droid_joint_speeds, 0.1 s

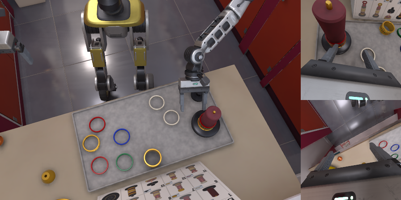R joints -14 131 21 116 -53 75 -146, 360 -299 1091, 0 0 -100, 0 100 0, 110. L joints 71 78 -97 122 26 -48 -106, 471 328 895, 71 3 -71, 3 -100 0, 75. Torso joints 417. Base. Camera 794 137 1738, -39 2 -92, 4 100 1

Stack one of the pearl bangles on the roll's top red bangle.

[0.01, 0.00, 0.00, 0.01, 0.00, 0.00, 0.00, 0.00, -0.12, -0.71, 0.06, -0.07, -0.24, -0.60, 0.42, 0.31, 0.000, 0.000, 0.000, 0.00]
